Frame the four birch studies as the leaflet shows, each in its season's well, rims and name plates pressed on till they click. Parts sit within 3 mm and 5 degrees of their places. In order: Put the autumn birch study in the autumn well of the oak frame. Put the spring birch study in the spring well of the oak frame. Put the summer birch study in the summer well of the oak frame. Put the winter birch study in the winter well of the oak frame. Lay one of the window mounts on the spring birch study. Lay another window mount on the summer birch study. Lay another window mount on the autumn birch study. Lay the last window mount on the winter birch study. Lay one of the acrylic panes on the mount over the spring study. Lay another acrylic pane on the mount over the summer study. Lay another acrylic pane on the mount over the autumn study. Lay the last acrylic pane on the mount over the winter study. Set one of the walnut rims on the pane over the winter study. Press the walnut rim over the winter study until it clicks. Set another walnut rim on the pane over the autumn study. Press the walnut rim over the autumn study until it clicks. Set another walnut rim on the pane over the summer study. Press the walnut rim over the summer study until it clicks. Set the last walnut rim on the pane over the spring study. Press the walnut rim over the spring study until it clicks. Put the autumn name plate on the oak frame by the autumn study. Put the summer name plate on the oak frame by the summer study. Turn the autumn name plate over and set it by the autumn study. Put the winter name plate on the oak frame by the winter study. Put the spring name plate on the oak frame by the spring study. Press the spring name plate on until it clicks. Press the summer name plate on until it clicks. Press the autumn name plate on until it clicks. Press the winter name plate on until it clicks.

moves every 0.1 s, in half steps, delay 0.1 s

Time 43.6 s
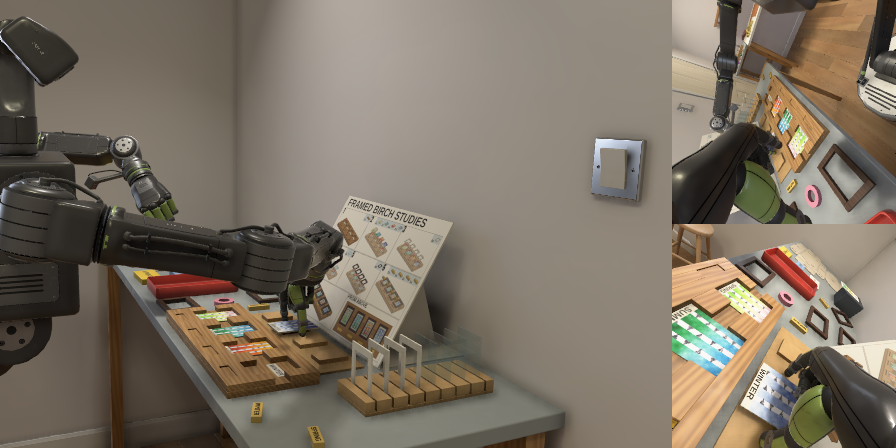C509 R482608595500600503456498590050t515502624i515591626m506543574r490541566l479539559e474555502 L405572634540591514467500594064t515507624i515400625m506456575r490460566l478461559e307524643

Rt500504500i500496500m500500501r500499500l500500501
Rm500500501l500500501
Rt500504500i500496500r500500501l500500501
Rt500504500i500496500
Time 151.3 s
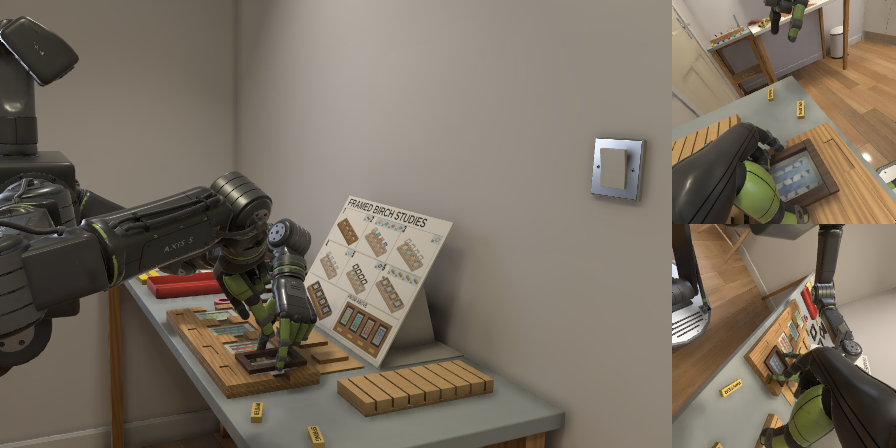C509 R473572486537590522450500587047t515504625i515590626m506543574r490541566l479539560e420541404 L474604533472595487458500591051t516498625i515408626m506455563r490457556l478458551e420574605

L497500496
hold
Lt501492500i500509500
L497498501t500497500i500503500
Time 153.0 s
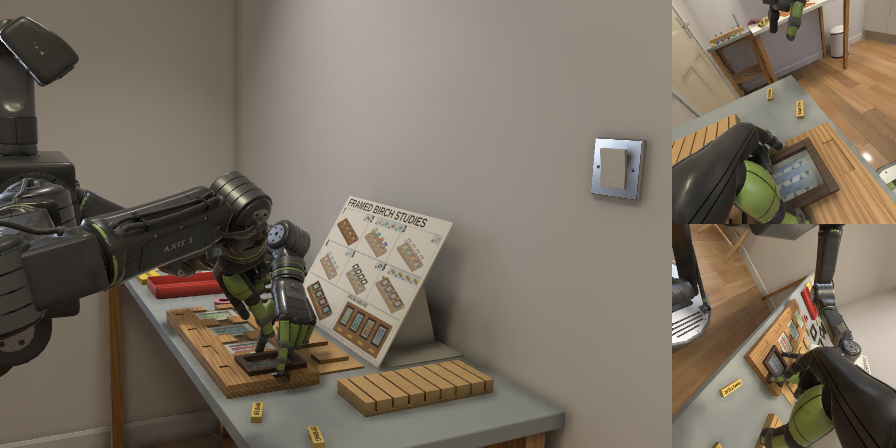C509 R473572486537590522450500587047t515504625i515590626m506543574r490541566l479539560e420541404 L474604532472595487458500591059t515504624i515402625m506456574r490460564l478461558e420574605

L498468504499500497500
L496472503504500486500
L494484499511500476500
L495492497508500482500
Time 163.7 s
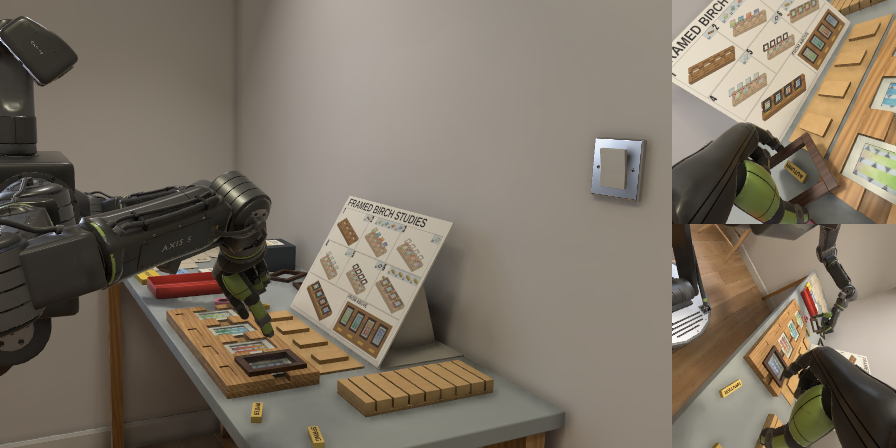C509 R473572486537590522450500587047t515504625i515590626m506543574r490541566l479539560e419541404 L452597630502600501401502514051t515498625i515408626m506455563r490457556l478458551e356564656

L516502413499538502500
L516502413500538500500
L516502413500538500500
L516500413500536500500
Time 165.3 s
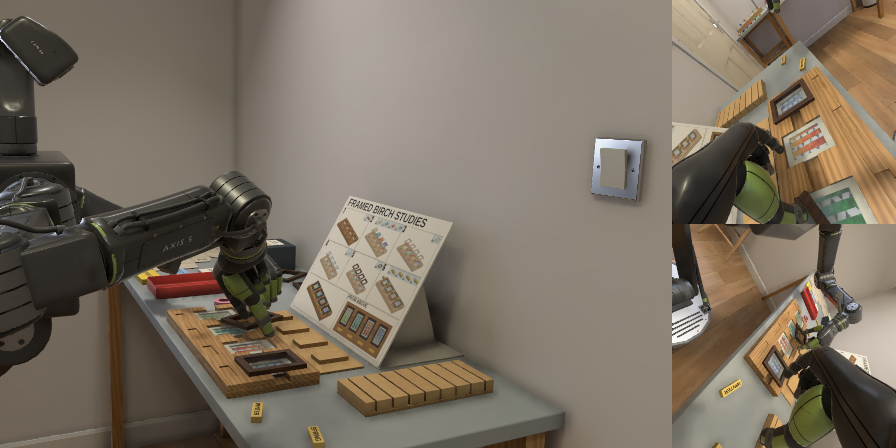C509 R473572486537590522450500587047t515504625i515590626m506543574r490541566l479539560e420541404 L462598573501600501445500584050t515498625i515408626m506457574r491460565l479461560e395573639

L496492522498486499500
L494490532497484501500
L491488542497480501500
L490488550497476501500
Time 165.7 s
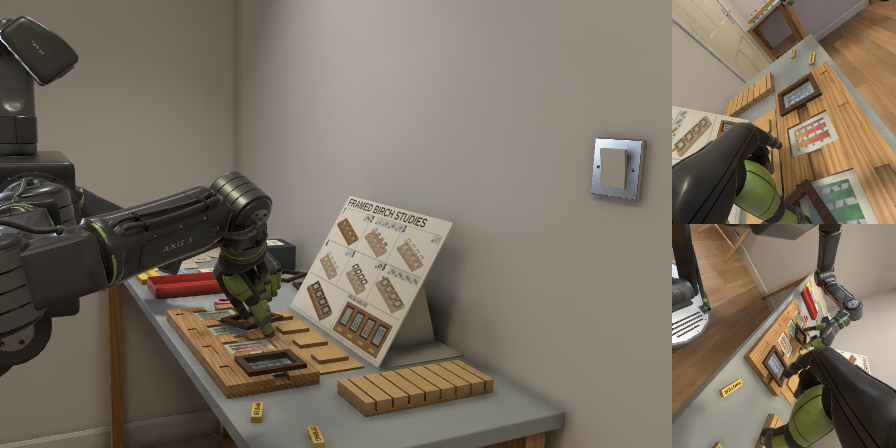C509 R473572486537590522450500587047t515504625i515590626m506543574r490541566l479539560e420541404 L462597578501600500437500578063t515506625i515400626m506457574r491460565l479461560e392573641

L490494555497476501500
L490498555498480499500
L492504545500488500500
L493508534500494500500
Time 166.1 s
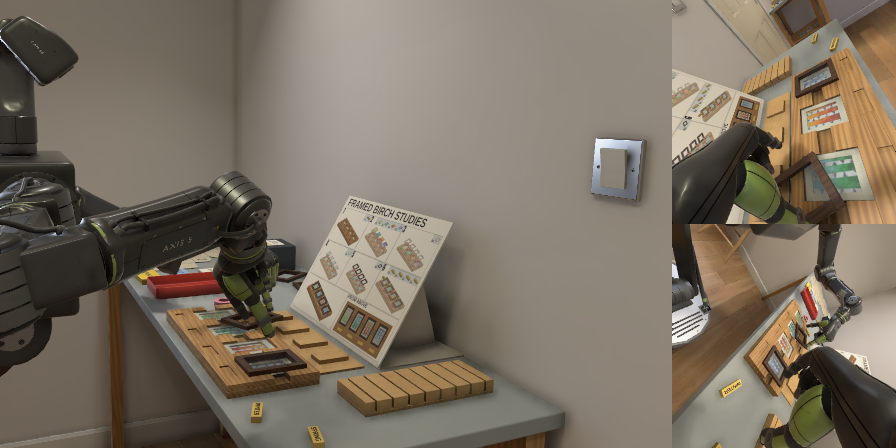C509 R473572486537590522450500587047t515504625i515590626m506543574r490541566l479539560e419541404 L460596590501600499425501566063t515507625i515400626m506457574r491460565l479461560e384572646

L496506522
hold
hold
L498506499
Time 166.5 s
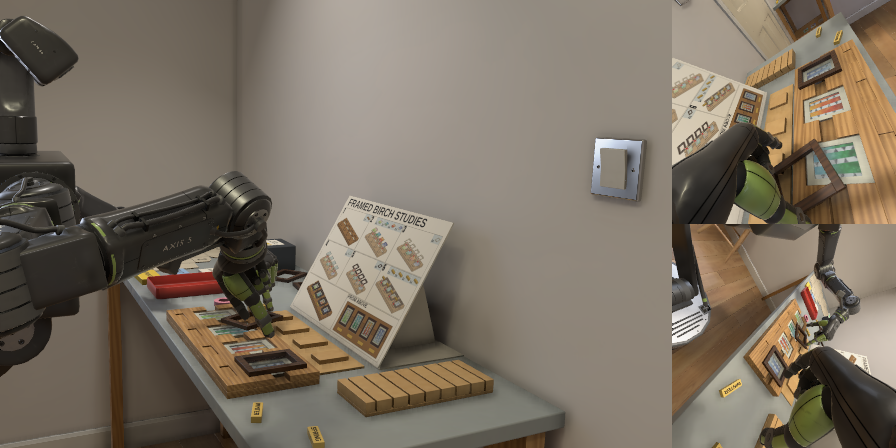C509 R473572486537590522450500587047t515504625i515590626m506543574r490541566l479539560e419541404 L460597593501600499424501565063t515507625i515400626m506457574r491460565l479461560e380572648

L499516497
L499524497499500502500
L498526499
L499522502
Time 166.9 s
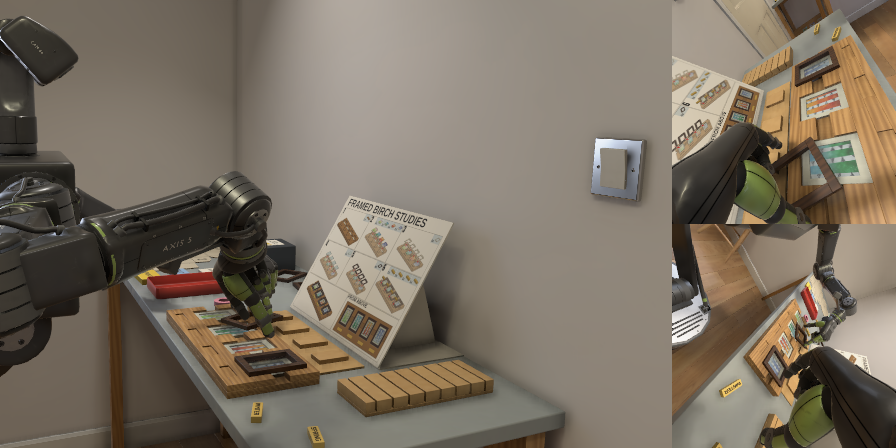C509 R473572486537590522450500587047t515504625i515590626m506543574r490541566l479539560e419541404 L460601593500600499424501565063t515507625i515400626m506457574r491460565l479461560e380573647

L499516502
L497510501
hold
hold
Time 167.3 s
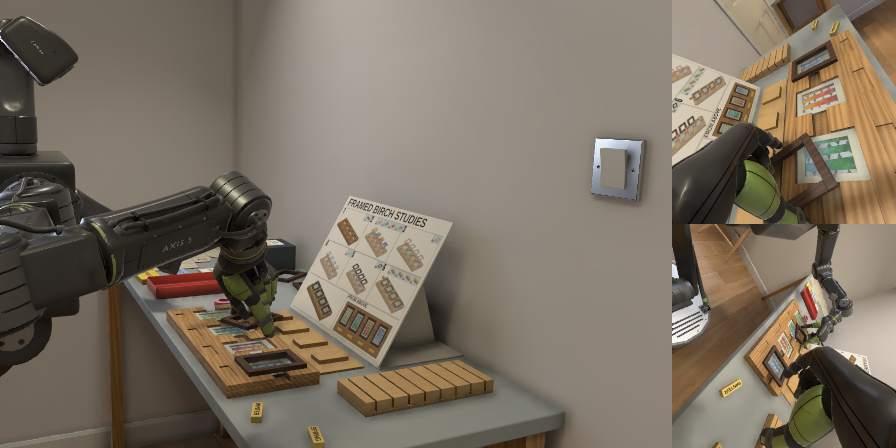C509 R473572486537590522450500587047t515504625i515590626m506543574r490541566l479539560e419541404 L460605593500600499424501565063t515507625i515400626m506457574r491460565l479461560e379575647

Lt500495500i500504500
Lt500490500i500510500
Lt500494500i500506500
Lt500496500m500500499l500499499
Lt500492501i500506501m500500497r499500497l501500497
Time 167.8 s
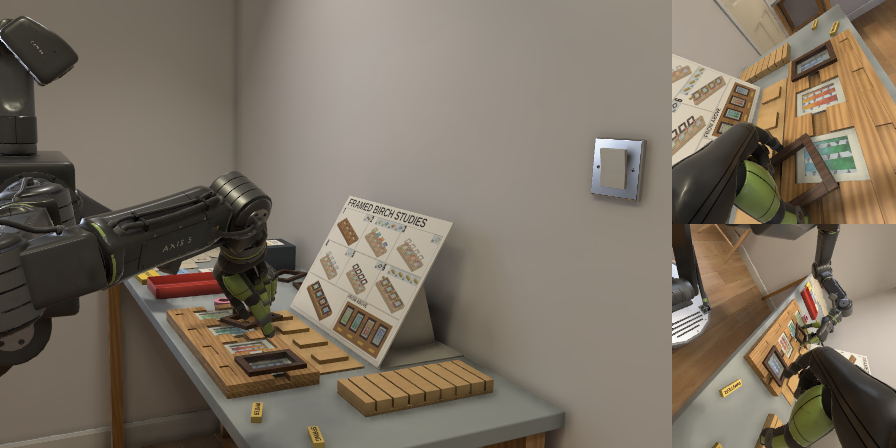C509 R473572486537590522450500587047t515504625i515590626m506543574r490541566l479539560e419541404 L460605593500600499424501565053t515500625i515407626m506457574r491460565l479461560e379575647

Lt500490501i501509501l501500497
Li501510501m500500497r500500497l501500497
Lt501490500i501511501m500500497r500500497l501500497
Lm500500497
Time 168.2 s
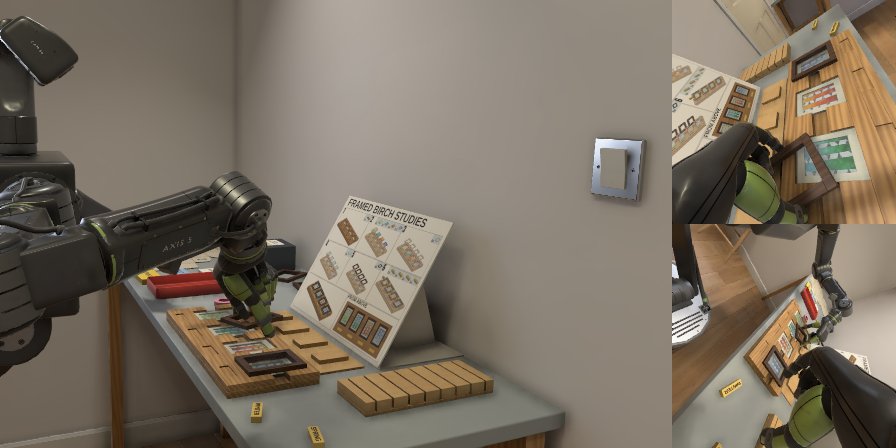C509 R473572486537590522450500587047t515504625i515590626m506543574r490541566l479539560e419541404 L460604593500600499424501565051t515498625i515407626m506457571r490460563l479461557e379575647

Lt500490500m500500497r500500497l500500498
Lm500500497r500499497l500500498
hold
Lm500500497r500499498l500499498
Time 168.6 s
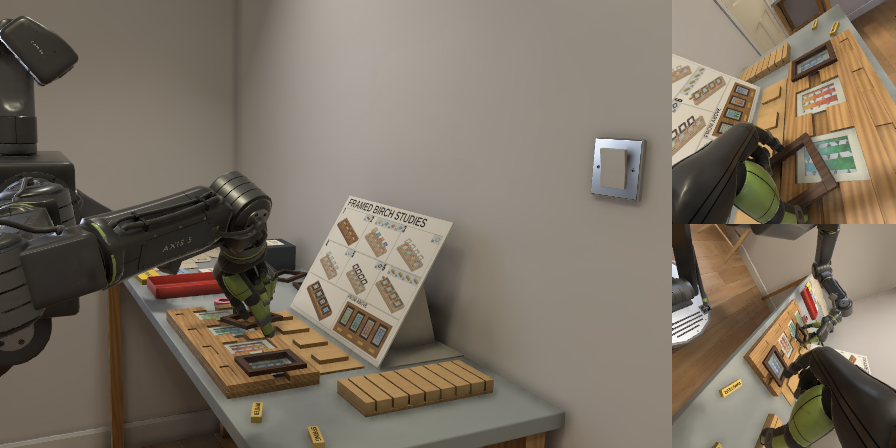C509 R473572486537590522450500587047t515504625i515590626m506543574r490541566l479539560e419541404 L460604593500600499424501565051t515498625i515408626m506457567r490460559l479461554e379575647

hold
L499498502
Lt501490501m500499498r499499499l500499499
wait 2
L499484502r500499499l500499499
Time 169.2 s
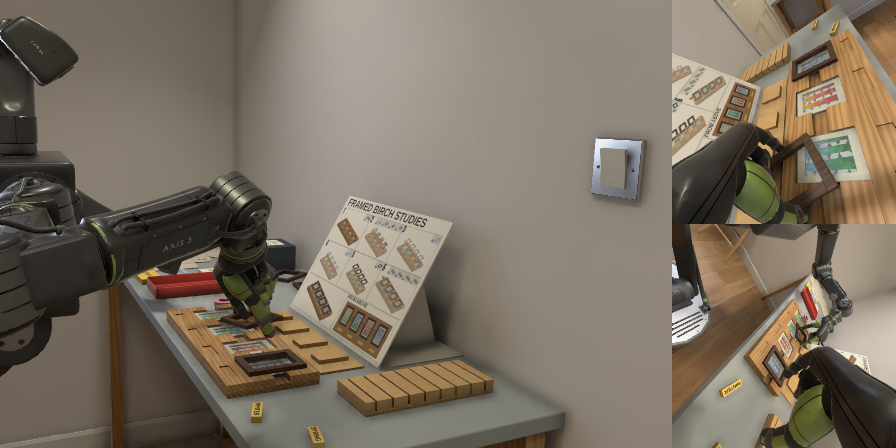C509 R473572486537590522450500587047t515504625i515590626m506543574r490541566l479539560e419541404 L460604593500600499424501565051t515498625i515408626m506456563r490458557l478459551e379575647

L499470497
L502466481500508500500
L505472460501518498500
L509484438503526499500
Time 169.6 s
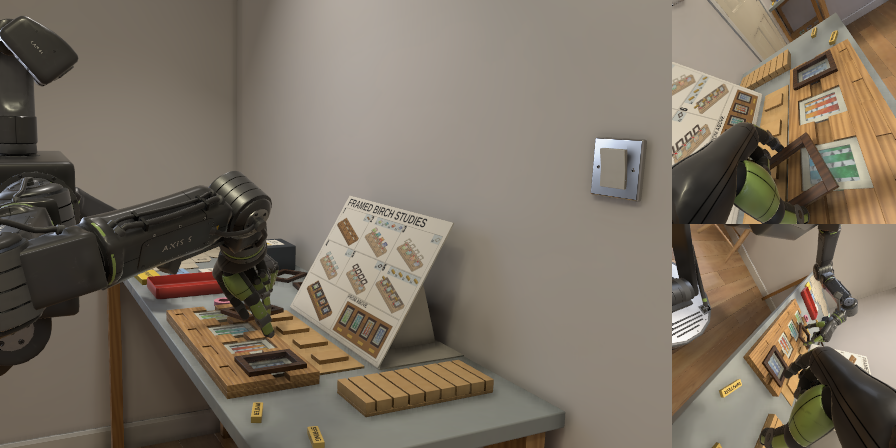C509 R473572486537590522450500587047t515504625i515590626m506543574r490541566l479539560e419541404 L460599590500600499427501568051t515498625i515408626m506456563r490457556l478458551e382573647

L512496422503532499500
L512502417503534499500
L511502419503534499500
L508506426501530498500
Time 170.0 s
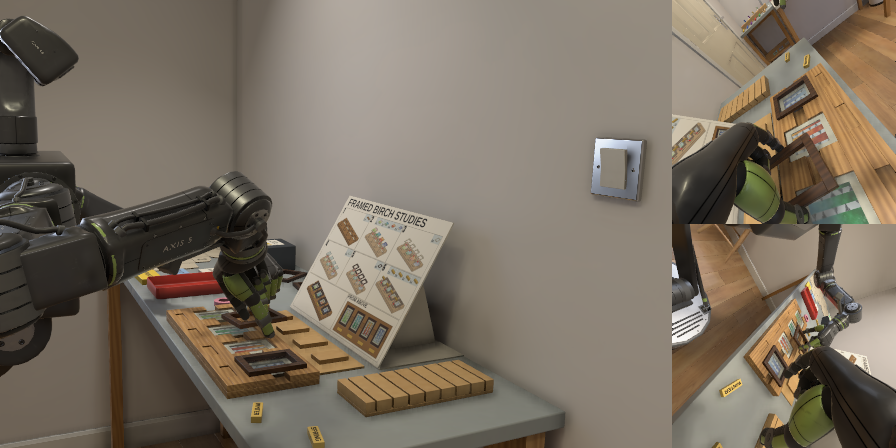C509 R473572486537590522450500587047t515504625i515590626m506543574r490541566l479539560e419541404 L463598573501600501445500584051t515498625i515408626m506456563r490457556l478458551e394574640

L503510437501522498500
L496514456500512500500
L493518472
L492512488
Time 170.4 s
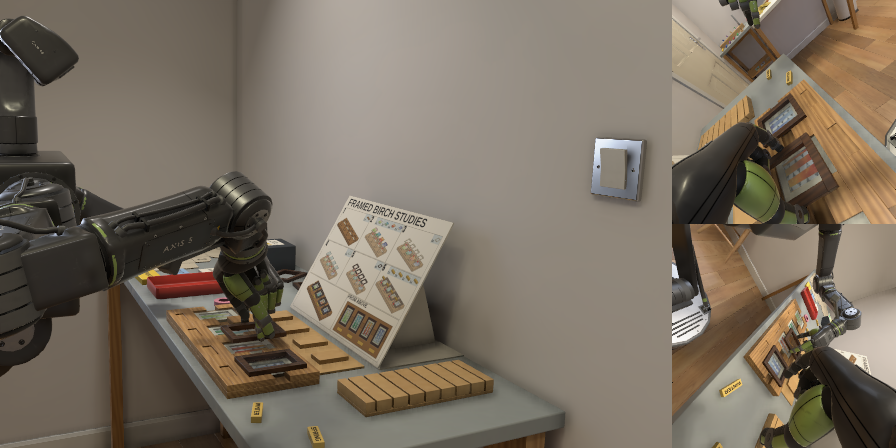C509 R473572486537590522450500587047t515504625i515590626m506543574r490541566l479539560e420541404 L464601561501600502458499591051t515498625i515408626m506456563r490457556l478458551e402575632

hold
hold
hold
L498504495502500496500
L497510488503500495500
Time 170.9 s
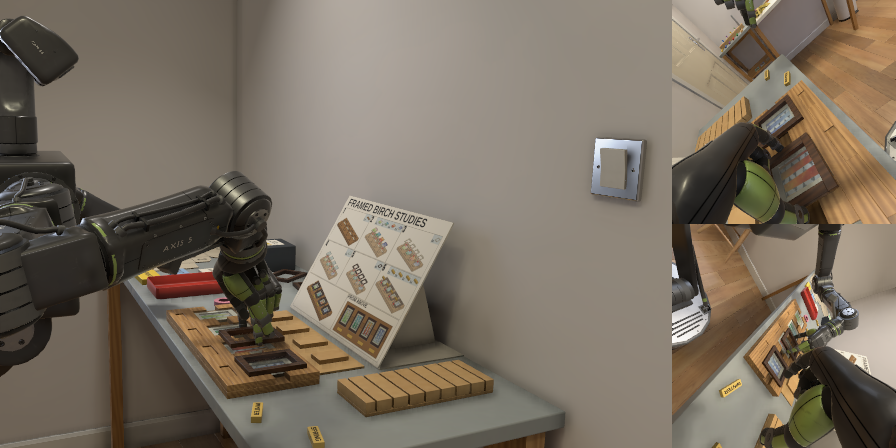C509 R473572486537590522450500587047t515504625i515590626m506543574r490541566l479539560e420541404 L463602560501600501458499591051t515498625i515408626m506456563r490457556l478458551e402576631

L494508489
L496504494
L497502496
hold
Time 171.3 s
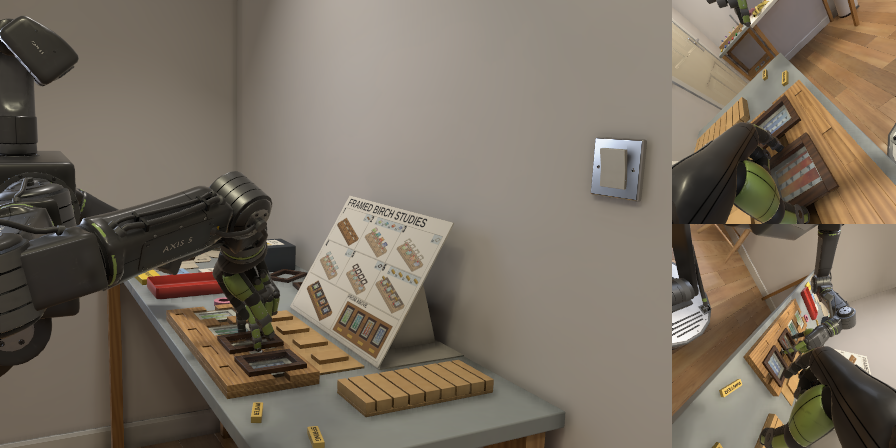C509 R473572486537590522450500587047t515504625i515590626m506543574r490541566l479539560e420541404 L463604557503600502458499591051t516498625i515408626m506456563r490457556l478458551e402577630

hold
Lt501492500i500508500
Lt500497500i500503500
Lt500501500i500499500
Lt500503500i500497500
hold
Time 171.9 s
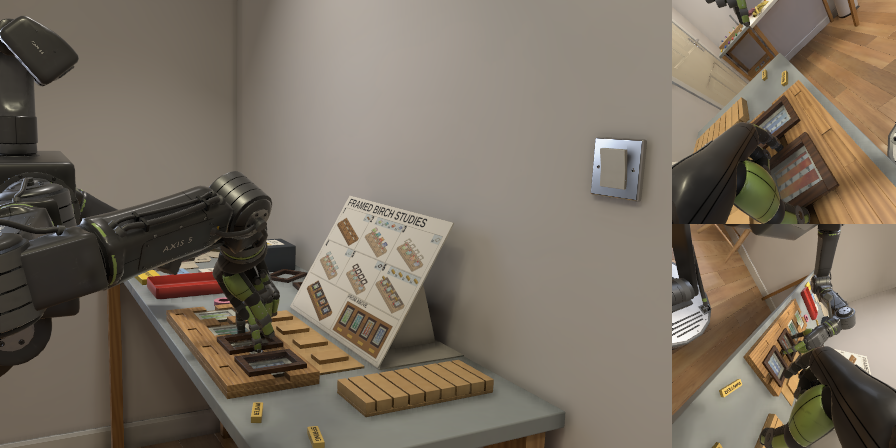C509 R473572486537590522450500587047t515504625i515590626m506543574r490541566l479539560e420541404 L463605557503600502458499591054t516500625i515406626m506456563r490457556l478458551e402578630

hold
Lt500502500i500499500m500501505r500502503l500501501
Li500498500m500502507r500502506l501502505
Lt499502500m500501508r500501505l501501504
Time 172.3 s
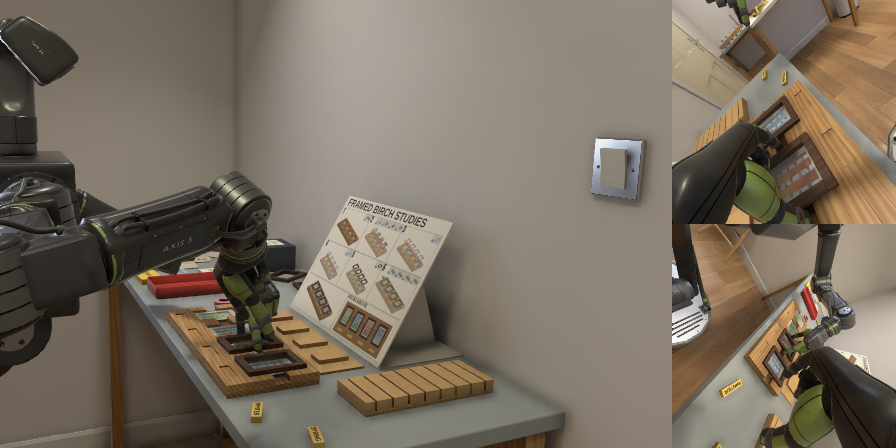C509 R473572486537590522450500587047t515504625i515590626m506543574r490541566l479539560e420541404 L463605557503600502458499591057t516502625i515404626m506456565r490459557l478459551e402578630

Lm500500506r500500503l501501506
Lm500499504r500500502
Lr500500502l500501504
Lr500500502l500500502
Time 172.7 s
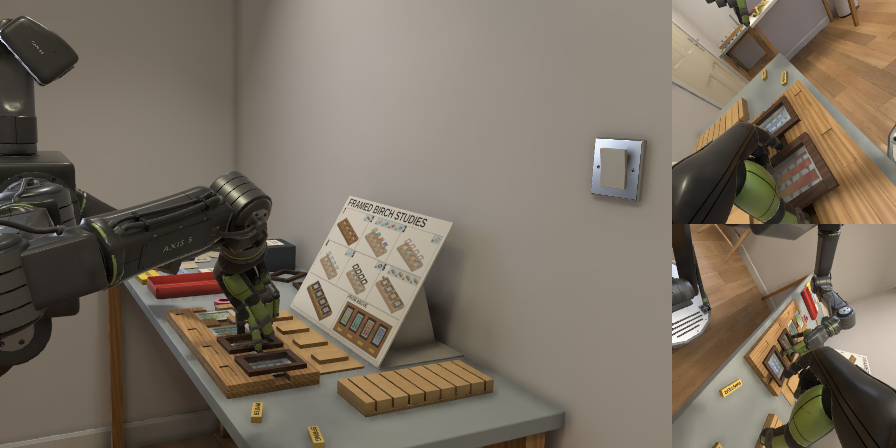C509 R473572486537590522450500587047t515504625i515590626m506543574r490541566l479539560e420541404 L463605557503600502458499591059t515504625i515403626m506457573r490459563l479461558e402578630

L498496499m500500501r500500502
L497482501r500500502
L499468502r500500502
L499474502496500505500
L499488502494502508500
